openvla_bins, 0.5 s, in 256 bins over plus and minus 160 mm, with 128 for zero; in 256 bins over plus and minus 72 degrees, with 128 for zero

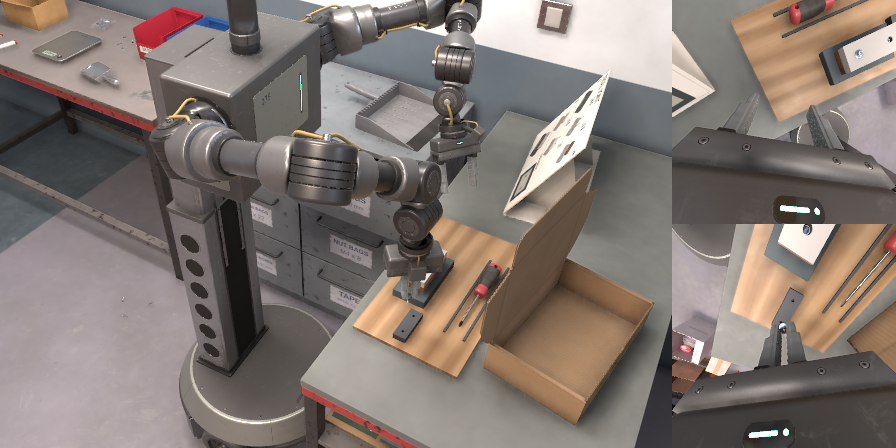R 152 141 1345, 0 75 66, 99 -9 11, 9. L 299 -95 1577, 15 94 30, -93 24 -27, 68. Base. Camera 1114, 0 -75 -66

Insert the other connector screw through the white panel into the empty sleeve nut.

140 103 155 128 102 106 16 128 128 128 128 128 128 157 128 128 128
